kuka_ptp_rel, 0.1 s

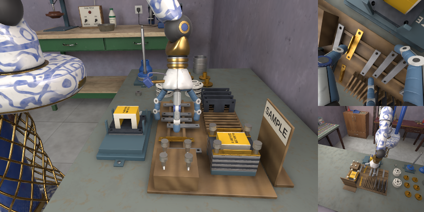R joints 3 50 5 99 -32 36 -63, 539 -59 34, -1 -25 -97, 0 97 -25, 121, tips 0 -69 147, 60 34 147, -59 34 147. Torso joints 576. Base. Camera 541 -579 355, -9 88 -47, 100 8 -3

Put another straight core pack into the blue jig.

PTP_REL {A1 0.00, A2 0.36, A3 -0.04, A4 -0.22, A5 -0.06, A6 -0.12, A7 0.04}
GRIP(114.8)
SET_thumb({thumb_x 0.0, thumb_y 5.1, thumb_z 0.0})
SET_index({index_x -3.8, index_y -1.7, index_z 0.1})
SET_middle({middle_x 3.7, middle_y -2.1, middle_z 0.0})
